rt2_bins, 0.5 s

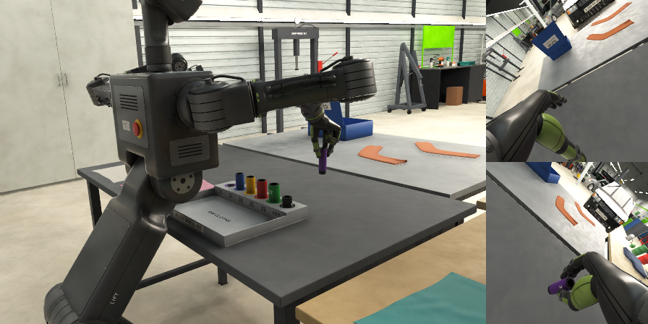R 523 -74 140, 0 0 -100, 99 12 0, 17, tips 16 31 124, 24 61 125, 6 63 125, -10 42 56, -22 42 51. L 413 473 247, 1 0 -100, -97 -24 -1, 96, tips 15 12 123, 21 -106 124, 4 -106 125, -13 -107 122, -28 -104 102. Base. Camera -436 -1012 439, 55 80 -23, 81 -58 -5

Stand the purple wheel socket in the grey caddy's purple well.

0 55 189 132 127 128 152 250 128 128 128 128 128 128 128 128 128 128 128 128 128 128 128 128 128 128 128 128 128 0 128 128 128 128 128 128 128 128 128 128 128 128 128 128 128 128 128 128
